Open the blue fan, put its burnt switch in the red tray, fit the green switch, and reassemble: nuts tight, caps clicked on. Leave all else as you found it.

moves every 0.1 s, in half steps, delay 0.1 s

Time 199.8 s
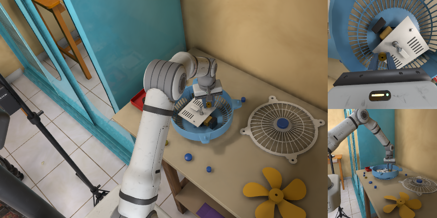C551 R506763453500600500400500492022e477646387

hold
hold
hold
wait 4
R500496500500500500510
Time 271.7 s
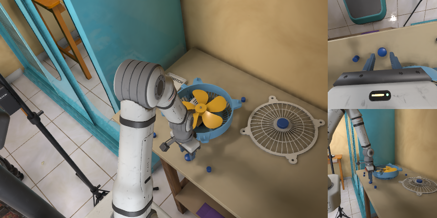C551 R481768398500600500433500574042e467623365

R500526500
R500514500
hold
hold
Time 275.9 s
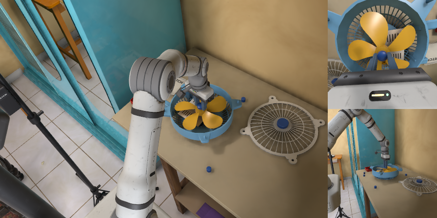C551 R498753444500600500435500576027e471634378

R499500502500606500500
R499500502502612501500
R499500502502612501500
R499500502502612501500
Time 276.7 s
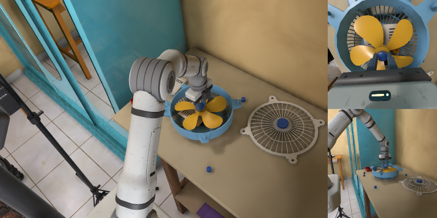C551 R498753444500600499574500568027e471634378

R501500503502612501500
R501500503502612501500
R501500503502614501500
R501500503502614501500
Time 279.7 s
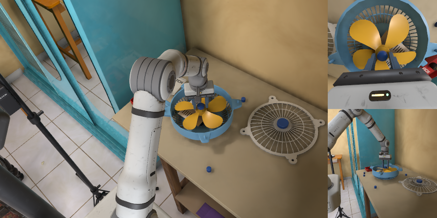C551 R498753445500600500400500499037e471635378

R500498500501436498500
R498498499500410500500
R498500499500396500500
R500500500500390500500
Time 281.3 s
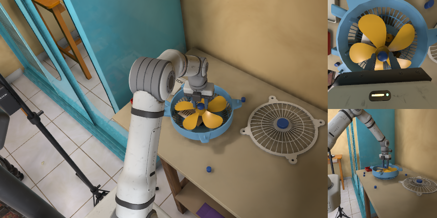C551 R498753445500600500599500483037e471634378

R498500499501386498500
R500500500501388498500
R500500500499388497500
R500500500498386499500
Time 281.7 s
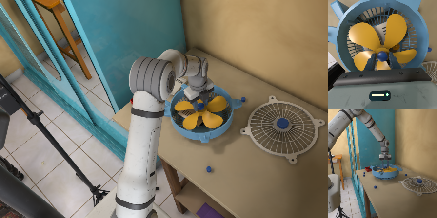C551 R498753445500600500585500552037e471634378

R500498500500386500500
R500498500500388500500
R500500500501388498500
R500500500501386498500
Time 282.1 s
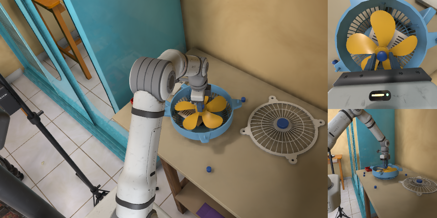C551 R498753445500600500510500600037e471634378

R500500500500390500500
R501500498498402499500
R500500500501418498500
R498498499500450500500
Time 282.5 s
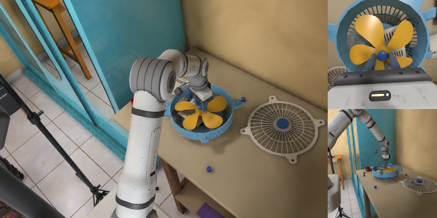C551 R498753445500600500439500579037e471635378

R498498499500482500500
R500500500
R500500500500500500463
hold
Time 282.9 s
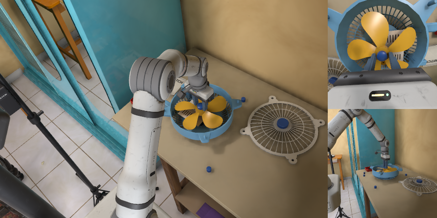C551 R498753445500600500428500570037e471634378

hold
hold
hold
hold
R500500500500532500500
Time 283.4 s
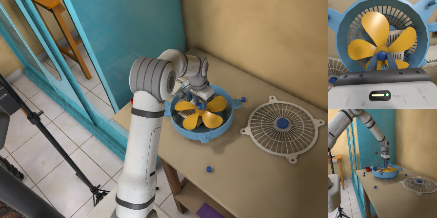C551 R498753445500600500428500569027e471634378

R500500500500564500500
R500500500500588500500
R500500500502602501500
R500500500502608501500
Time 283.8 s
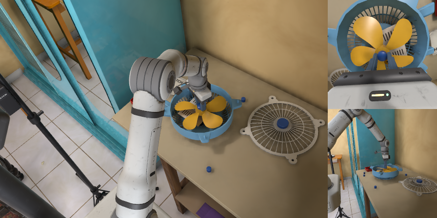C551 R498753445500600500460500592027e471634378

R499500502502610501500
R499500502502610501500
R499500502502610501500
R499500502502608501500
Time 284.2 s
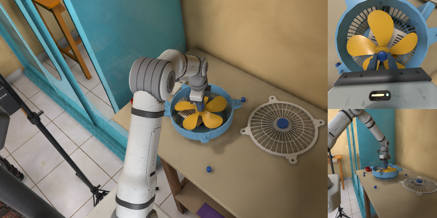C551 R498753444500600500537500593027e471634378

R499500502502608501500
R499500502502610501500
R499500502502610501500
R499500502502610501500
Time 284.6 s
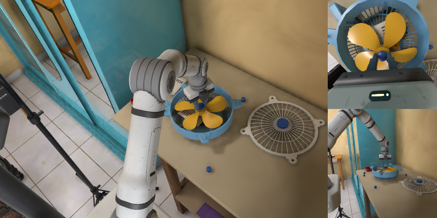C551 R498753444500600499592500539027e471634378

R499500502502610501500
R501500503502610501500
R501500503502610501500
R501500503502610501500
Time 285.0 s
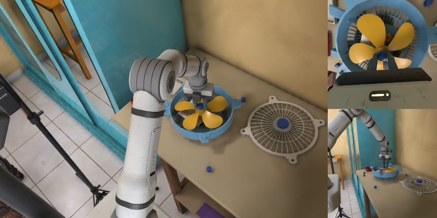C551 R498753444500600499592499461027e471634378

R501500503502608501500
R501500503502608501500
R501500503502610501500
R502500501502610501500
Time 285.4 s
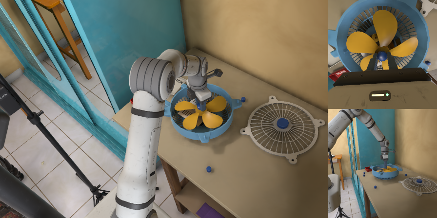C551 R498753444500600499538499407027e471635379

R502500501503610499500
R502500501503610499500
R502500501503610499500
R502500501503608499500
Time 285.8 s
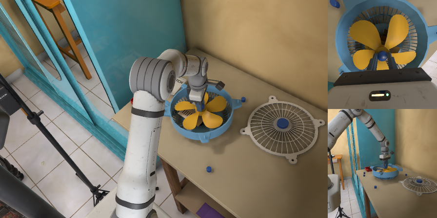C551 R498753445500600499460499408027e471635379

R502500501503608499500
R500500500503604499500
R500500500503594499500
R500500500503568499500
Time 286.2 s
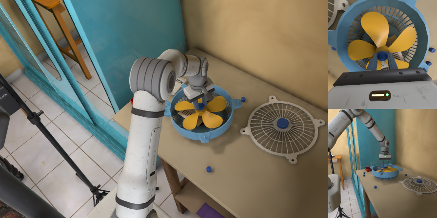C551 R498753445500600499407500463027e471635379

R500500500500544500510
R500500500500522500500
hold
hold
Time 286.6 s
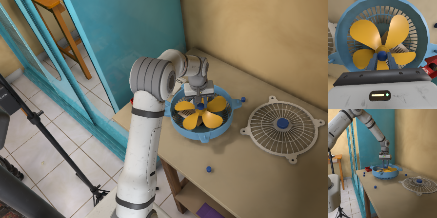C551 R498753445500600500400500499027e471635378

hold
hold
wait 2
R500500500500468500500
R500500500501434498500
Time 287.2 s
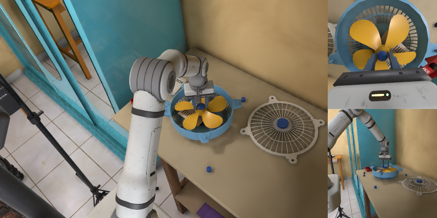C551 R498753445500600500400500499037e471635378

R500500500501408498500
R500498500500396500500
R500498500500388500500
R500500500500388500500
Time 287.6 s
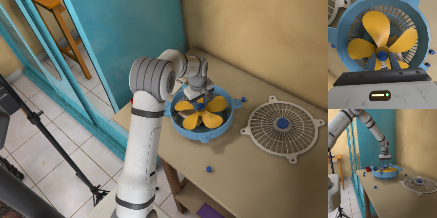C551 R498753445500600500418500442037e471634378

R500500500499388497500
R500500500499386497500
R498500499500386500500
R501500498500388500500
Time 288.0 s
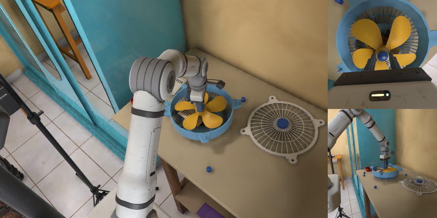C551 R498753445501600500487500401037e471634378

R501500498500388500500
R500500500498386499500
R500500500499386497500
R500498500501388498500
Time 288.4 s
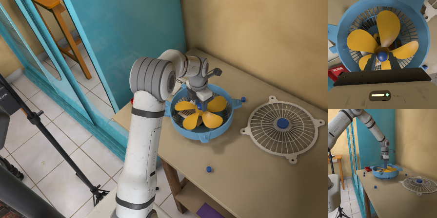C551 R498753445500600500563500423037e472635378

R498498499500388500500
R500500500500386500500
R500500500498386499500
R500500500499388497500
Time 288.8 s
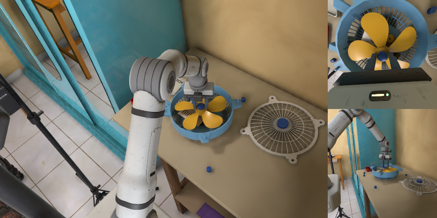C551 R498753445500600500600500494037e471634378

R500500500501388498500
R500500500500388500500
R500498500500386500500
R500500500500386500500
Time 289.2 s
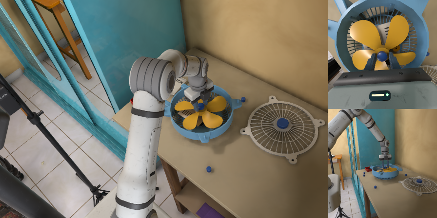C551 R498753445500600500573500568037e471635378

R500500500501388498500
R500500500501388498500
R498498499499386497500
R498498499499388497500
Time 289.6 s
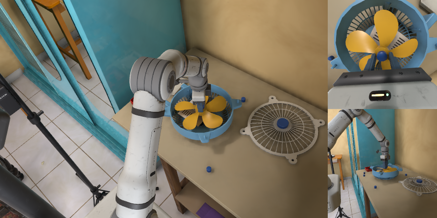C551 R498753445500600500500500600037e471634378

R500500500500400500500
R500500500500420500500
R500500500500452500500
hold
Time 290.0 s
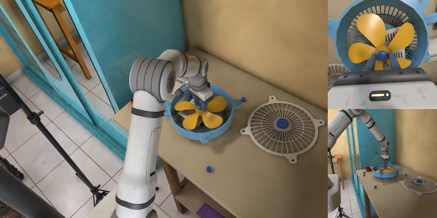C551 R498753445500600500434500575037e471634378

hold
R501500498500500500463
hold
hold
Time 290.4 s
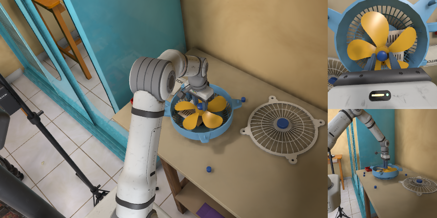C551 R498753445500600500428500570037e471634378

hold
hold
hold
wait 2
R500500500500532500500
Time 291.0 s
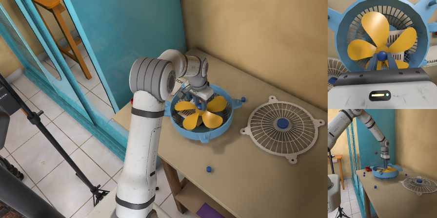C551 R498753445500600500428500569027e471634378

R500500500500564500500
R500500500502588501500
R500500500502602501500
R500500500501608503500
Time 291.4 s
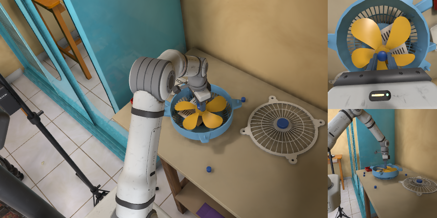C551 R498753445500600500469500595027e471634378

R500500500502610501500
R500500500502610501500
R500500500502610501500
R500500500502608501500
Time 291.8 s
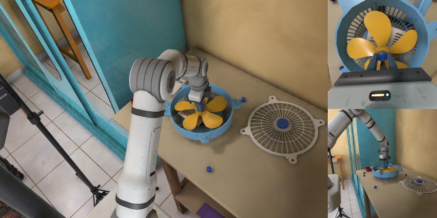C551 R498753445500600500546500589027e471635378

R500500500502608501500
R500500500502610501500
R500500500502610501500
R500500500502610501500
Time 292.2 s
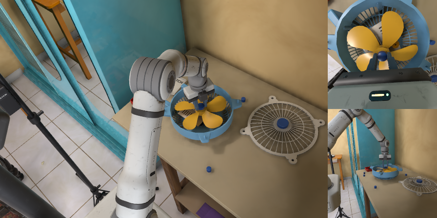C551 R498753445500600500596500529027e471635378

R500500500502610501500
R500500500502610501500
R500500500502608501500
R500500500501608503500
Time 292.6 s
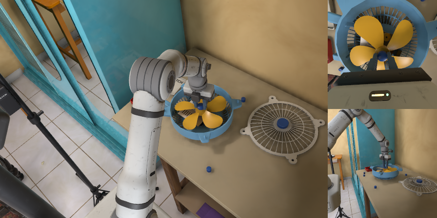C551 R498753445501600500588499452027e471634378

R500500500501610503500
R500500500502610501500
R500500500502610501500
R500500500502610501500
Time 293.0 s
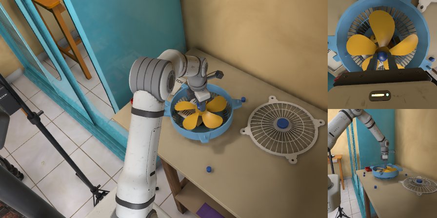C551 R498753445501600499528499404027e471635379

R500500500502610501500
R500500500502608501500
R500500500502608501500
R500500500502610501500
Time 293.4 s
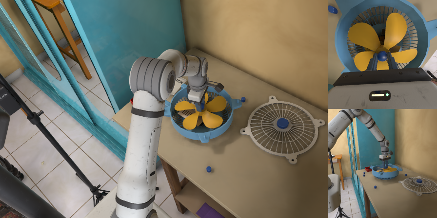C551 R498753445500600499451499413027e471635379

R500500500502608501500
R500500500502602501500
R500500500502594501500
R500500500503570499500
